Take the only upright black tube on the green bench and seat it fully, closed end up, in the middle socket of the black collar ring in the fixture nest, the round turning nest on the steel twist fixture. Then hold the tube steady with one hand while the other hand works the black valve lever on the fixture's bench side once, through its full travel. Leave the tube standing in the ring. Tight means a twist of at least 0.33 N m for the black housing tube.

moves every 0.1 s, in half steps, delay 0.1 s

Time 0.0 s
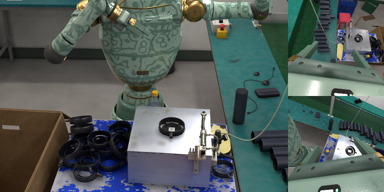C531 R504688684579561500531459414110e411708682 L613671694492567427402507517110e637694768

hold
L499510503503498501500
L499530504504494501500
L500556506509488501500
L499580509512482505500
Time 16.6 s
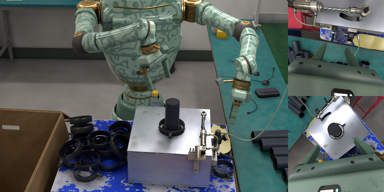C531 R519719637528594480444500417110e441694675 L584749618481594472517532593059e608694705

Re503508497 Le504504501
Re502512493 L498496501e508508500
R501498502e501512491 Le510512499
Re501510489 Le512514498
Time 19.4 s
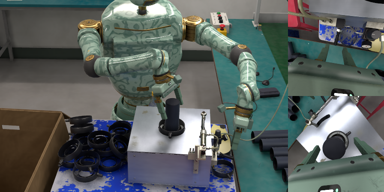C531 R532746629528594481444500417110e452716668 L586771605481594472517531593042e604716694

R506518498
hold
hold
R498498501500500500460
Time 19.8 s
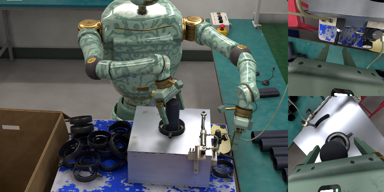C531 R533750628529594480444500417110e453719669 L586771605481594472517532593042e604716693

R498498501500500500460
R501498502500500500460
R501498502500500500460
R501498502500500500460
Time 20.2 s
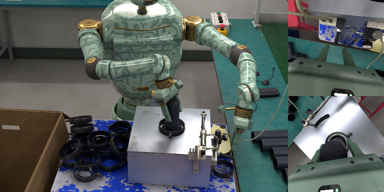C531 R533750628529594481444500417070e453718669 L586771605481594472517532593042e604716693

R498498501500500500460
R498498501500500500490
R499498503500500500490
R499500503500500500490
hold
R500500500
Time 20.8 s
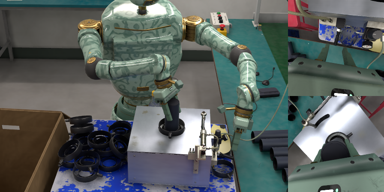C531 R533750628529594480444500417056e453718669 L586771605481594472517532593042e604716693

hold
hold
hold
hold
L497516497
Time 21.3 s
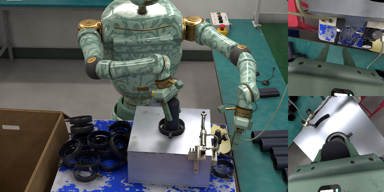C531 R533750628529594481444500417056e453718669 L586771605481594472517532593042e604716693

L493534492
L489548487
L489552485
L489546487
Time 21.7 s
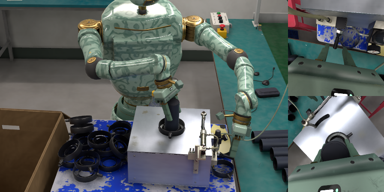C531 R533750628529594481444500417056e453718669 L584779603481594472517531593042e601720691

L493532490
L496514495
L500504500
hold
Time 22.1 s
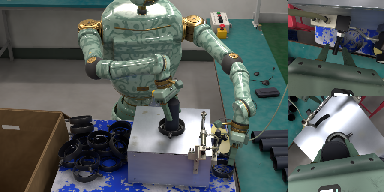C531 R533750628529594481444500417056e453718669 L583785601481594472517532593042e595724689

L500498500500500500460
L500498500500500500460
L500498500500500500478
L499500504
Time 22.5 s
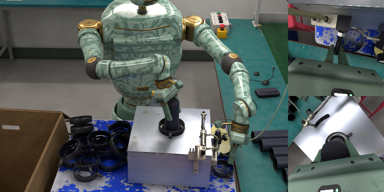C531 R533750628529594481444500417056e453718669 L583785601481594472518532593013e595724689

hold
L500500506501494502500
L501500510503488503500
L502500514504484505500
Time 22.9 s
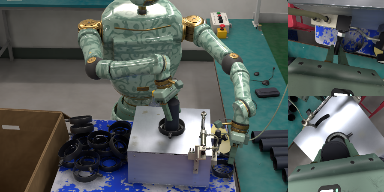C531 R533750628529594481444500417056e453718669 L583785601481594471516532593013e595724689

L502500518504480507500
L501500523507478508500
L501500523507478508500
L499500523508478506500
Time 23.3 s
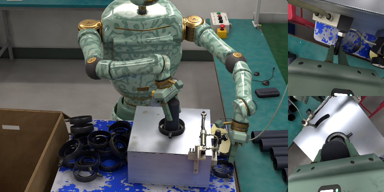C531 R533750628529594481444500417056e453718669 L583785603481594470501530595013e599724691

L500500525508480506500
R498500501500506500500 L498500520
R499500503500512500500 L498500520501500502500
R498500501500518500500e497490499 L497500518
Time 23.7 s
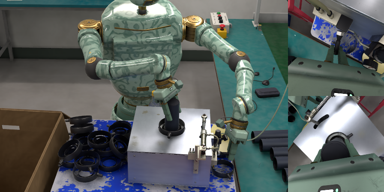C531 R533750628528594480441500419056e453718669 L583785606481594471486526595013e603724694

R498500501500518500500 L495500518
R498500501500512500500
hold
hold
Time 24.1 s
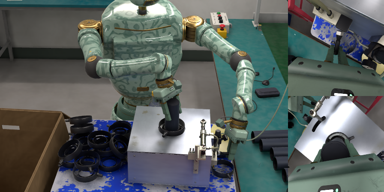C531 R533750628526594477433500426056e453717669 L583785607481594471485527595013e605724695

R499502503498498501500
R499502503498500501500
R499502503500508500500 L497500511500506500500
R498504501500516500500e500490500 L500498506500502500528
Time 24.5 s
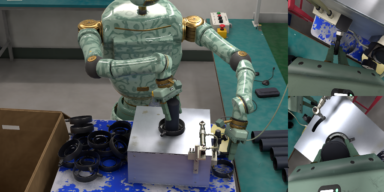C531 R533750628525594476432500427056e453717669 L583785607481594471485527595013e605724695

R497504503500524500500 L499498504
R496504501503530501500
R498504501503532501500 L500500500
R497504499502532499500e508484500 L500500500
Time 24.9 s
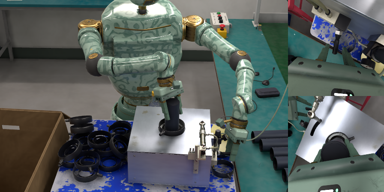C531 R532750628520594471420499440056e454715669 L583785607481594471486527595041e605724695

R496504499504532499500
R498504501504530499500
R498504501503524501500e509486503 L500498500
R499504503502518499500
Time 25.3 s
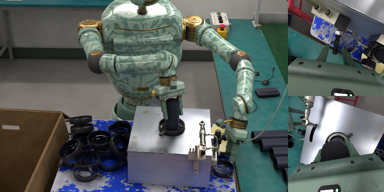C531 R532750627514594468409499459056e456712669 L583785607481594471486527595041e605724695

R499504503502512499500
hold
hold
R498502501500504500500 L504480505
R500500500500500500540 L506456511
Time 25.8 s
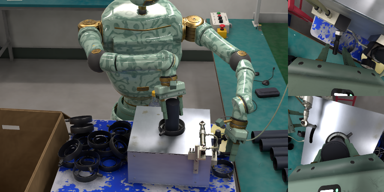C531 R532750627513593467408499461056e456710669 L583785607481594471486527595041e605724695

R500500500500500500540 L508428518
R499498503500502500540 L508410525
R498484507500502500511 L505404530
R495470512 L502408533
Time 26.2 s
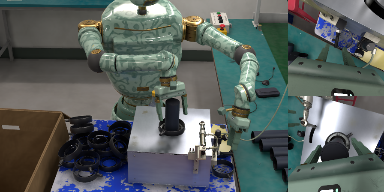C531 R532750627513594467408499460097e456710669 L585771611482594470486527595041e611717698

R493454517 L498428528
R492440521 L498450520
R491436524 L499474511
R492440521500498500500
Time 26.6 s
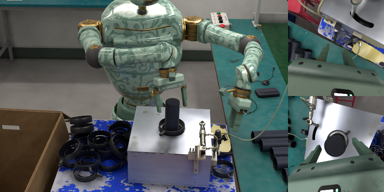C531 R530741631513593467408499461100e454704669 L585756616482594471486527595041e615709703

R495452516
R495468512500500500500 L498500501
R496484508
R499494503
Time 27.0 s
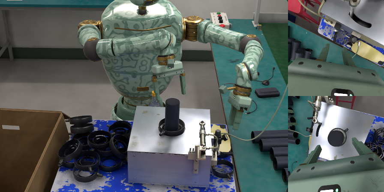C531 R529731634513593467408499460100e453697670 L585755617482594471486527595041e616709703

hold
hold
hold
hold
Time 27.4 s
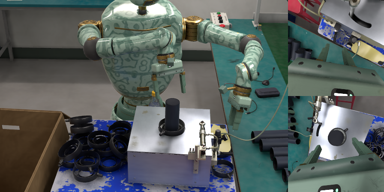C531 R529730634513593467408499460100e453697670 L585755617482594471486527595041e615709703

hold
hold
hold
hold
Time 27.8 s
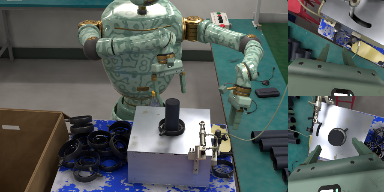C531 R529730634513593467408499460100e453697670 L585755617482594471486527595041e615709703

hold
hold
hold
hold
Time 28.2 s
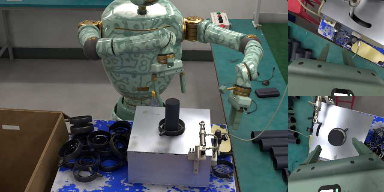C531 R529730634513593467408499460100e453697670 L585755617482594471486527595041e615709703

done
